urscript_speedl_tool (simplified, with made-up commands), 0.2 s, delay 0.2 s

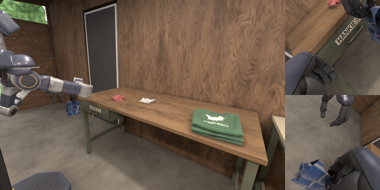R -638 407 1193, 0 100 0, -74 0 67, 0, tips 16 41 122, 21 56 125, 4 57 124, -12 53 122, -27 55 109. L -833 423 1267, 15 98 9, -84 17 -52, 30, tips 15 -25 124, 21 -69 125, 4 -69 125, -12 -70 121, -28 -72 110. Base. Camera 1243, 1 26 97, 100 -2 0

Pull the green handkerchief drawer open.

right: speedl(in_tool([-0.002, 0.001, 0.046, 0.00, 0.00, 0.00]), a=5)
right: rq_move(255)
right: set_thumb([0.000, 0.000, 0.000])
right: set_index([0.000, 0.000, 0.000])
right: set_middle([0.000, 0.000, 0.000])
right: set_ring([0.000, 0.000, 0.000])
right: set_little([0.000, 0.000, 0.000])
left: speedl(in_tool([0.003, 0.010, 0.045, 0.00, 0.00, 0.00]), a=5)
left: rq_move(177)
left: set_thumb([0.000, 0.000, 0.000])
left: set_index([0.000, 0.000, 0.000])
left: set_middle([0.000, 0.000, 0.000])
left: set_ring([0.000, 0.000, 0.000])
left: set_little([0.000, 0.000, 0.000])
set_base([0.000, 0.000, 0.00])
